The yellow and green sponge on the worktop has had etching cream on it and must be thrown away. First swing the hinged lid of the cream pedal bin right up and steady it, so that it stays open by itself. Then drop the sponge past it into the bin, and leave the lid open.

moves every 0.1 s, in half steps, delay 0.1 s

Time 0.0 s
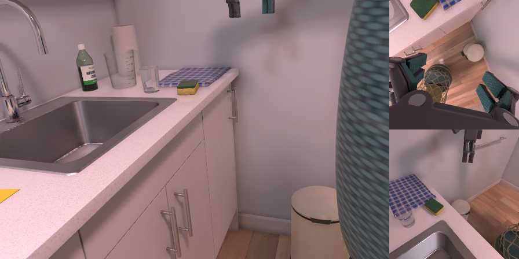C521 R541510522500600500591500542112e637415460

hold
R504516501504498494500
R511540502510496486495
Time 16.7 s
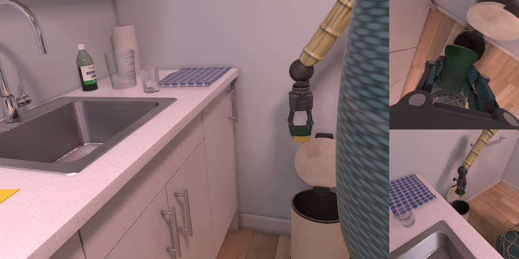C521 R590623548500600500599500485049e644468503

R546592503
R543592502
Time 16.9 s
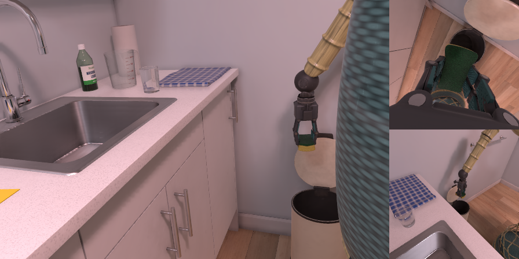C521 R595634548500600500599500485049e645475506

R541594502e504572522
R539594503
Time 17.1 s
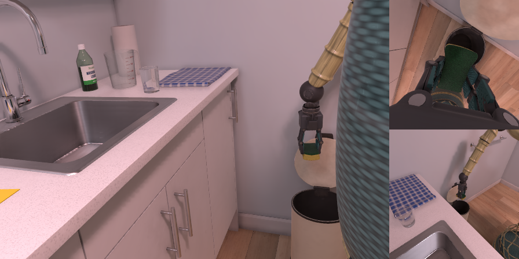C521 R600644549500600500599500485049e645482509

R537596502
R532598501
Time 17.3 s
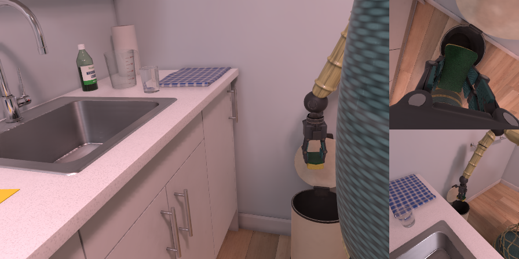C521 R604655549500600500599500485049e646491511

R526598501e496584514
R524598502e502592512
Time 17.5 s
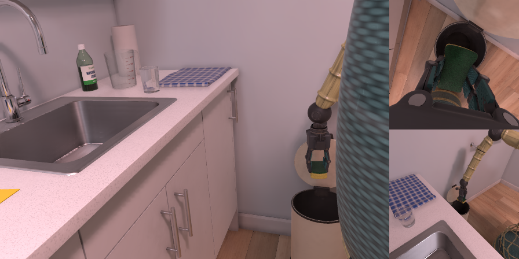C521 R608666549500600500599500485049e645500513

R522600501
R515600501
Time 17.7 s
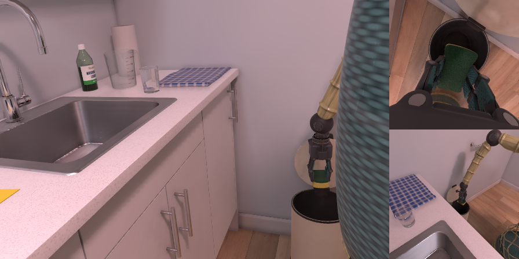C521 R611680550500600499599500485049e645515515

R511602500
R508600499
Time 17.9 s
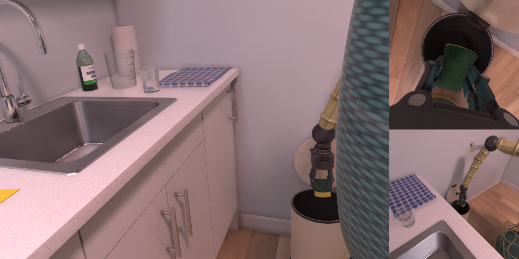C521 R612689550500600500599500485049e645520515

R504594499e495594493
R502584499
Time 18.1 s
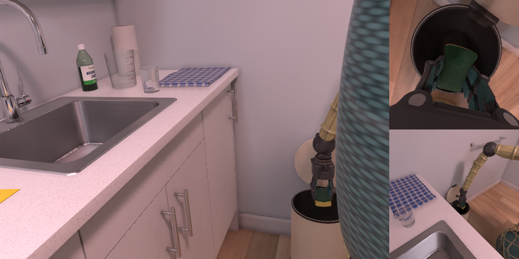C521 R614700550500600499599500485049e643531515

R500564500
R498544501
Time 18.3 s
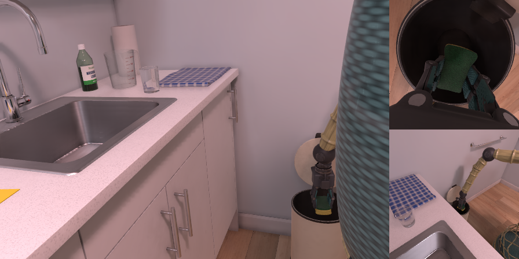C521 R614710550500600499599500485049e644541513

R498520501
hold
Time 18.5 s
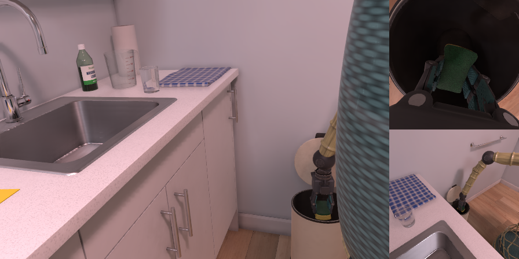C521 R614715550500600500599500485049e643547512

hold
hold
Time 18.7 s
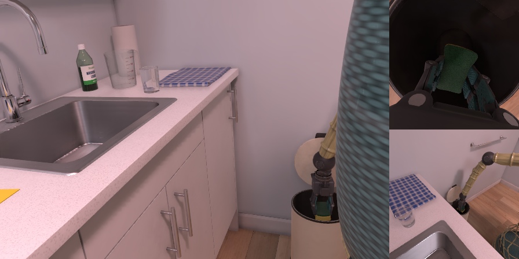C521 R614716550500600500599500485049e643547512

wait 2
R497498499
hold
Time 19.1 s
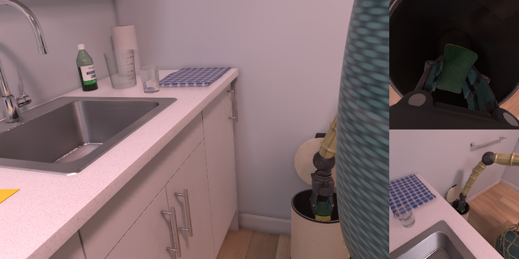C521 R614716550500600500599500485049e643547512

hold
hold
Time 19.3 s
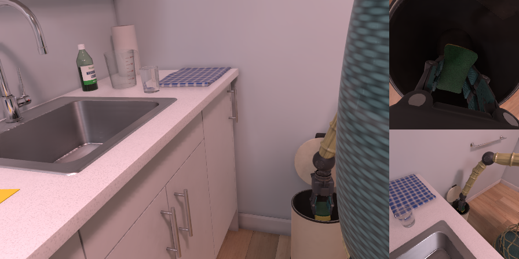C521 R614716550500600500599500485049e642547512

R500498500500500500540
hold
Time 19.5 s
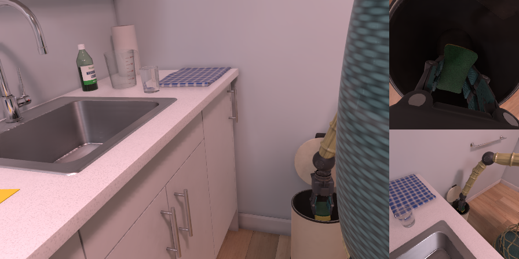C521 R614716550500600500599500485050e642547512

hold
hold
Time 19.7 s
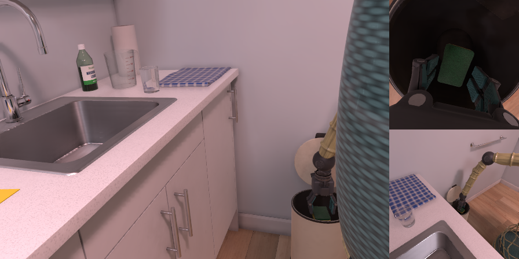C521 R614716550500600500599500485086e642547512

hold
R500500500
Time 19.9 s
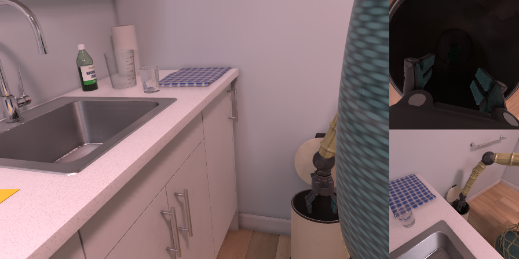C521 R614716550500600500599500485089e642547512

R500488500
R500466500
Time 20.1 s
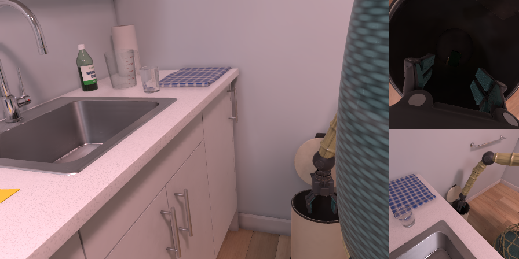C521 R614715550500600500599500485089e642546513

R500442500500500500504
R499422498
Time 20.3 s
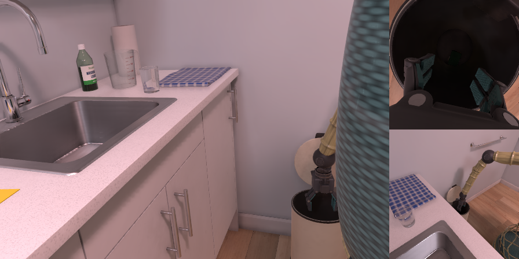C521 R614709550500600500599500485091e643540514

R497412492499500498507e507412508
R496406489
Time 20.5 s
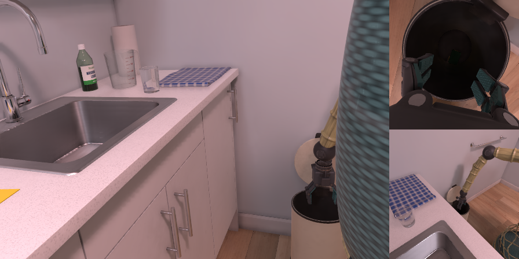C521 R614702550500600501599500485096e642535514

R494406483498500501507
R489406476
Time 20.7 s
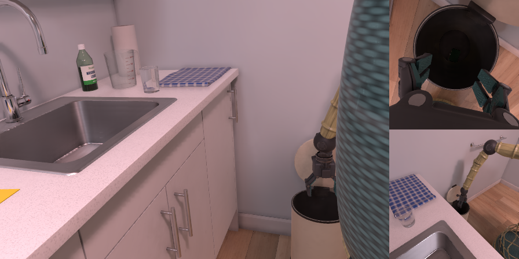C521 R613691548500600501599500485100e643525515

R488412472497500499506
R489420474499500498500
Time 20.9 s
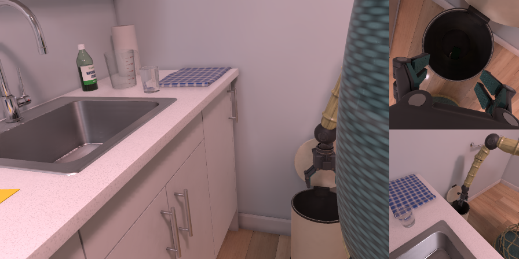C521 R612681545499600500599501485107e643514515

R492436477499500498503e495434491
R493454481
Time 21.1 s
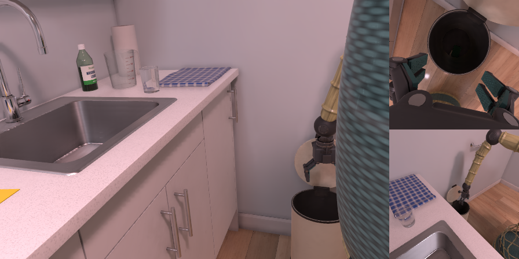C521 R611673543500600501599500485111e640504514

R496474489
R497488497
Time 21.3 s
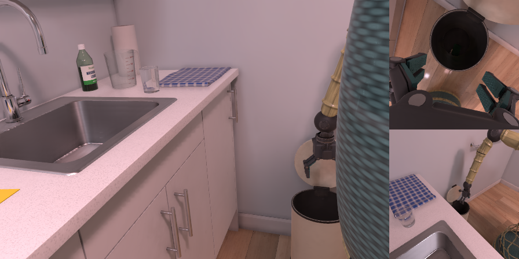C521 R610669541500600500599500485112e640499513

hold
hold
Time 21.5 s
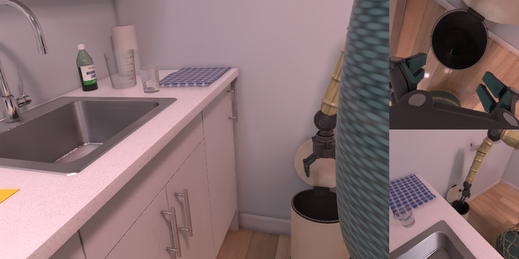C521 R610668541500600500599500485112e640497513

hold
hold
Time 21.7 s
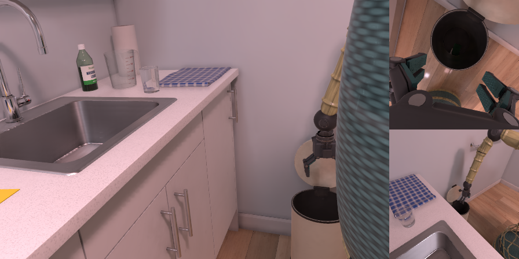C521 R610668541500600500599500485112e640497513

R499500498
hold
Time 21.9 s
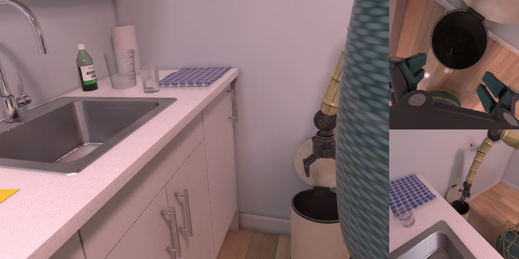C521 R610668541500600500599500485112e640497513

hold
hold
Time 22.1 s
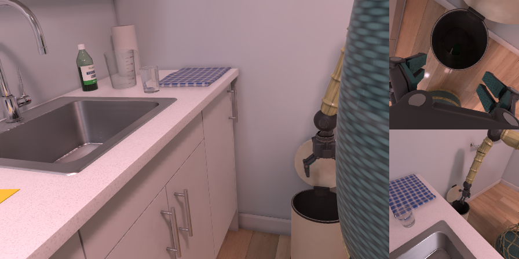C521 R610668540500600500599500485112e640497513

hold
hold
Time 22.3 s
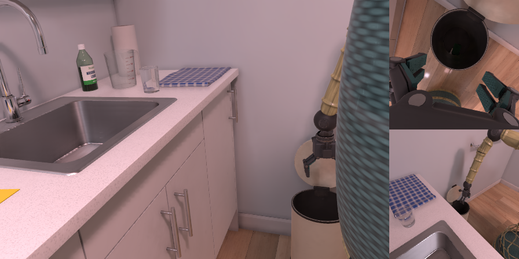C521 R610668540500600500599500485112e640497513

done
